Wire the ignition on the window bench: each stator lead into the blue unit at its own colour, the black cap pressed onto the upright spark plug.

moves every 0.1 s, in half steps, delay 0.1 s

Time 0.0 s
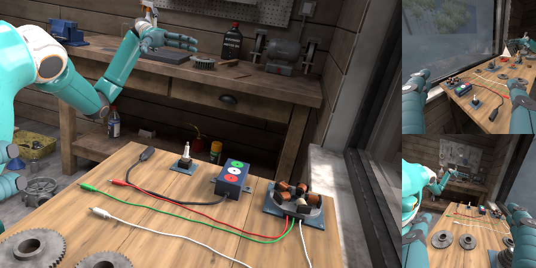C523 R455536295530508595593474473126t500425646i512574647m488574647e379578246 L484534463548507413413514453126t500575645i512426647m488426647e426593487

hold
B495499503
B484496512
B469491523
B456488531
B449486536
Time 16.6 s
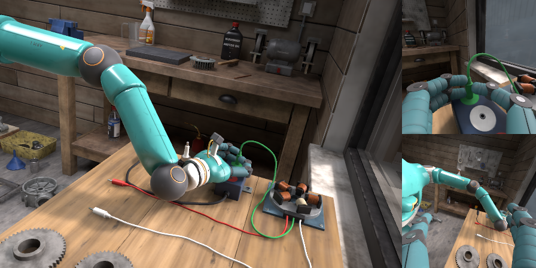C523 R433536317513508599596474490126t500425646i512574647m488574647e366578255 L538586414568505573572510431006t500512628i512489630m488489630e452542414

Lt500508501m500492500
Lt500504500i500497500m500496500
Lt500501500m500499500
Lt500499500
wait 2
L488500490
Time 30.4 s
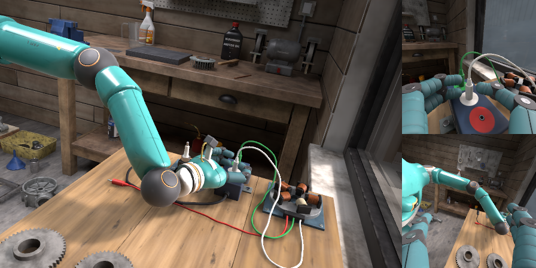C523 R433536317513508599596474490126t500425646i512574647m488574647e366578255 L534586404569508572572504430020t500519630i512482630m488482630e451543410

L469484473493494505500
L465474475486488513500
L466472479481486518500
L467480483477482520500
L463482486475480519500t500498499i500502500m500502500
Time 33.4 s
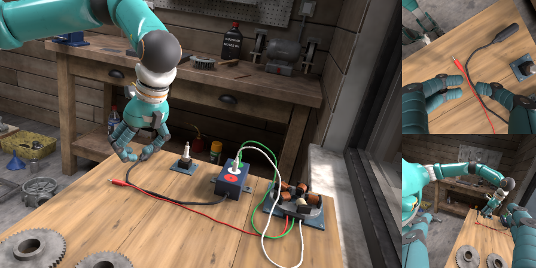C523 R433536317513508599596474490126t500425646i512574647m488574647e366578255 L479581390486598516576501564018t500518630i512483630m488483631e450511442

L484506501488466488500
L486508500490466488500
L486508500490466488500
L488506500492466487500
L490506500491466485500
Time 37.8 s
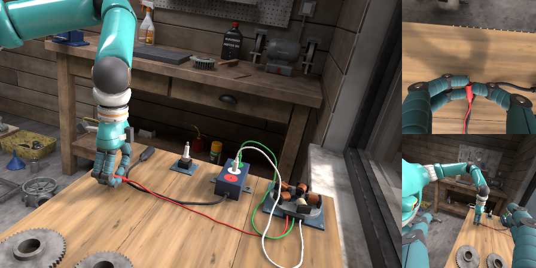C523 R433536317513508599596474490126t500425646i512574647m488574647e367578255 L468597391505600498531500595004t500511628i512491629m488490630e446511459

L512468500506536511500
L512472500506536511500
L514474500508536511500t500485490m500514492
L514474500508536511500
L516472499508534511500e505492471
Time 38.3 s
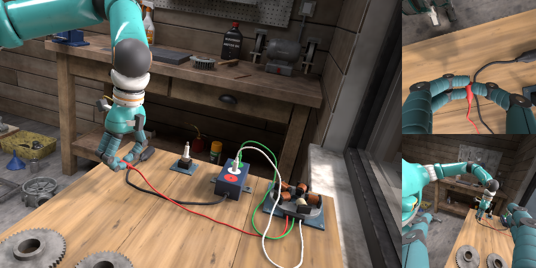C523 R433536317513508599596474490126t500425646i512574647m488574647e366578255 L472588391493600504563501577003t500511629i512493629m488490630e447510454

L516472499510534510500
L518472499512536508500
L518472499512536508500
L520472499512536508500
L520472501511536506500
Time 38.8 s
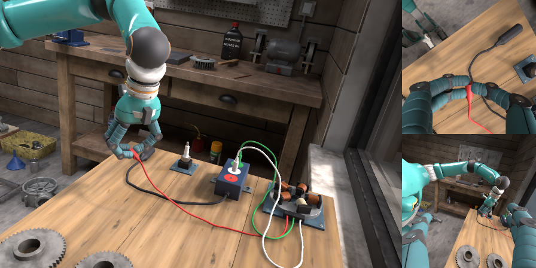C523 R433536317513508599596474490126t500425646i512574647m488574647e367578255 L476580391487598515583502555003t500511629i512493629m488490631e448509447

L520472501513534506500
L522472500515534506500
L524472500515536504500
L524474500515534504500
L526474500517534503500m500515490
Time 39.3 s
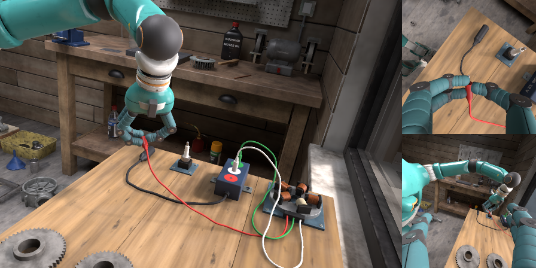C523 R433536317513508599596474490126t500425646i512574647m488574647e367578255 L482573392489594531597503525003t500511629i512493629m488490631e449508437

L528474499517534503500
L529474501516534501500
L529476501516534499500e490480465
L531476501518534499500e484474464
L533476501518534497500
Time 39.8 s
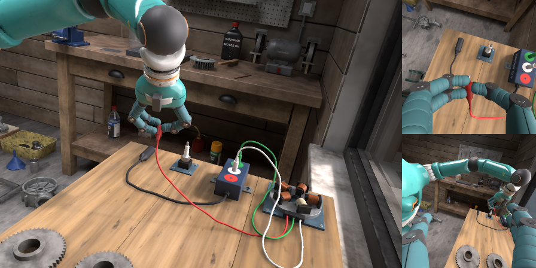C523 R433536317513508599596474490126t500425646i512574647m488574647e366578255 L490565392500588547600504493003t500511629i512493629m488490630e448506426

L535480500518534497500
L535482502519534495500
L537484502519532495500
L539486501519532493500
L541488503521532490500
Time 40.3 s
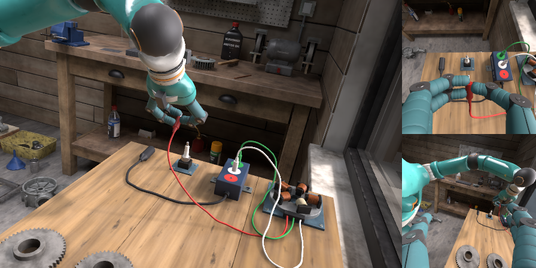C523 R433536317513508599596474490126t500425646i512574647m488574647e366578255 L500560393520578559593505462003t500511629i512493629m488490630e446504419

L541492503520532488500
L543494503522530488500
L545498502522528486500t500486490i500509496
L547506502522526484500
L549514504523524482500
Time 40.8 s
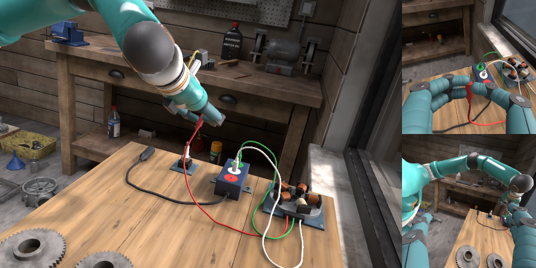C523 R433536317513508599596474490126t500425646i512574647m488574647e366578255 L512557394545562564579506438003t500511629i512493629m488490630e445504417

L549520504523522480500
L547528502523520478500
L545536502524518476500
L543544503524516476500e515556483
L537550502524512474500e518574489
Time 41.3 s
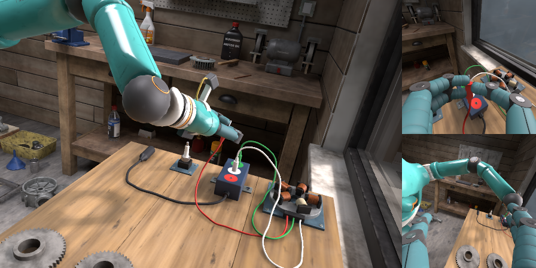C523 R433536317513508599596474490126t500425646i512574647m488574647e366578255 L526563395568536564566508425003t500511629i512493629m488490630e447511413

Re498498498 L527556504524510474500e515580483
L518556501519508479500
L508548501514504485500
L504524499507502491500
L500510500
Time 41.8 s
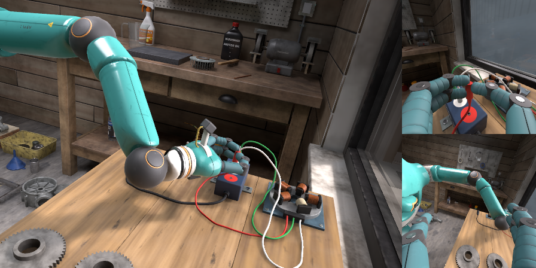C523 R433536317513508599596474490126t500425646i512574647m488574647e366577255 L533576396577509563562510422003t500511629i512493629m488490630e450529408

hold
hold
hold
L485486496493498509500
L468472491487498516500
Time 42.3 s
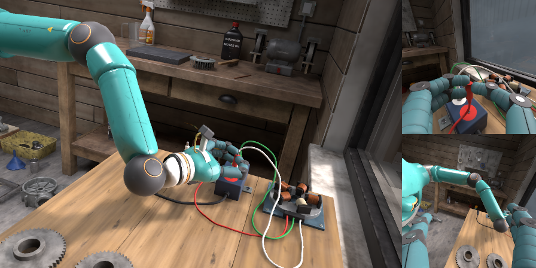C523 R433536317513508599596474490126t500425646i512574647m488574647e366577255 L532577395577511563562509422003t500511629i512493629m488490630e450528409

L457470487479496522500
L455482485476494526500
L453488484476490526500
L449492484476488526500
L448496482476484524500
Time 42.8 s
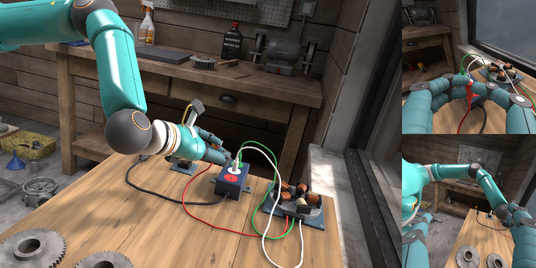C523 R433536317513508599596474490126t500425646i512574647m488574647e366577255 L520573391569538562564507424003t500511629i512493629m488490630e450517414

L448498480475482522500t500486491m500516489
L450502482477478522500
L451504484479476520500
L453508484478474516500
L457510485478472514500
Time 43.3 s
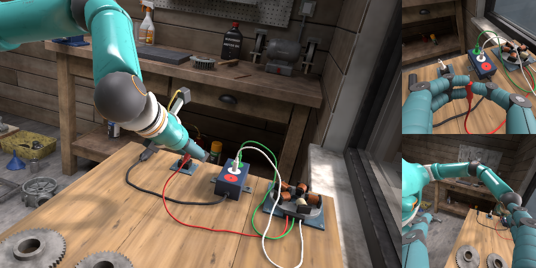C523 R433536317513508599596474490126t500425646i512574647m488574647e366577255 L506573386547563561576506436003t500511629i512493630m488490630e449514416

L459510487480470514500
L461510488480470512500e499498492
L465510488479470510500e496490490
L467510487481468507500
L468512489481468507500
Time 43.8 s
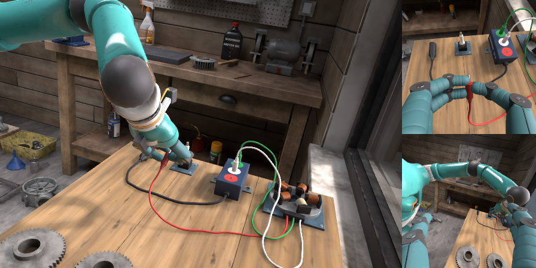C523 R433536317513508599596474490126t500425646i512574647m488574647e366578255 L494576382522579557591504459003t500511629i512493630m488490630e449514414

L470514491481468505500
L472512493482468503500
L472512493482466503500
L474514492482466503500
L477514494484466501500
